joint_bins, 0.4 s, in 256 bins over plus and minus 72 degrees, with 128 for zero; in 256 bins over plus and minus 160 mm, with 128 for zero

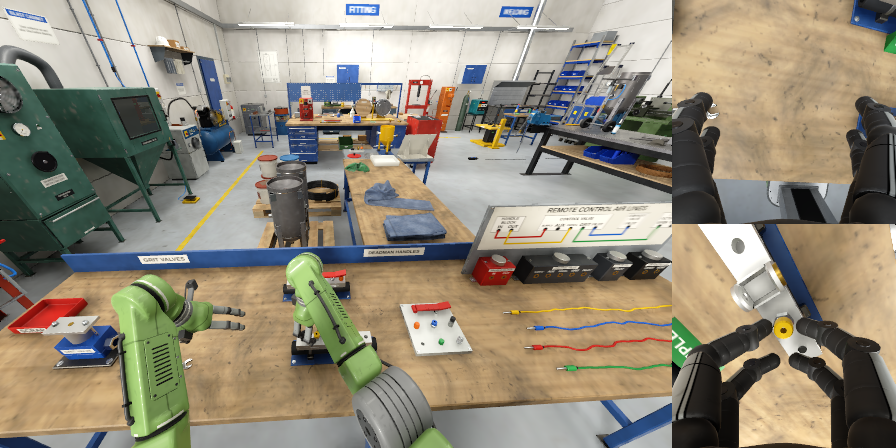R joints -29 10 69 28 52 -137 -70, 524 47 99, 0 0 -100, -87 49 0, 21, tips 18 -18 146, 18 19 147, -18 12 144, -18 -12 144. L joints 22 -15 67 79 137 145 -154, 516 314 157, 38 -9 -92, 11 -98 15, 126, tips 18 74 147, 18 -74 147, -18 -74 147, -18 74 147. Torso joints 729. Base. Camera 123 -3 737, 84 -5 -54, -6 -100 0

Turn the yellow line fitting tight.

126 124 122 146 139 113 62 44 128 128 127 128 128 128 128 131 129 128 125 129 128 127 132 125 128 127 128 255 128 128 128 128 128 128 128 128 128 128 128 128 125 128 128 128
